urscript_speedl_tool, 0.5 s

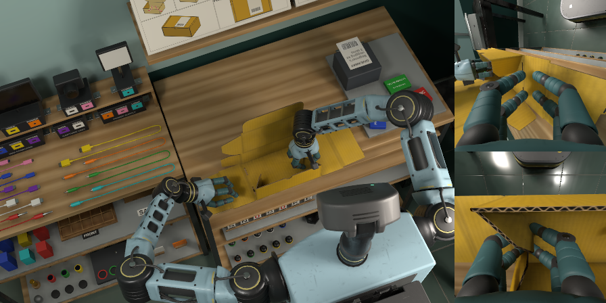R 108 1667 841, 1 100 0, -94 1 -34, 0, tips 18 -9 130, 19 6 130, -19 2 128, -19 -13 130. L -120 1646 731, 74 62 24, -58 78 -22, 9, tips 18 11 131, 19 -15 132, -19 -11 131, -19 12 131. Base. Camera 2504, -7 88 47, 100 8 0

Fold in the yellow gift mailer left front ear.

speedl(in_tool([0.000, 0.001, 0.000, 0.00, 0.00, 0.00]), a=5) # right
rq_move(255) # right
set_thumb([0.000, 0.000, 0.000]) # right
set_index([0.000, 0.000, 0.000]) # right
set_middle([0.000, 0.000, 0.000]) # right
set_ring([0.000, 0.000, 0.000]) # right
speedl(in_tool([-0.001, 0.004, -0.007, 0.01, -0.01, 0.01]), a=5) # left
rq_move(243) # left
set_thumb([0.000, 0.000, 0.000]) # left
set_index([0.000, 0.002, -0.001]) # left
set_middle([0.000, 0.000, 0.000]) # left
set_ring([0.000, 0.000, 0.000]) # left
set_base([0.000, 0.000, 0.000])
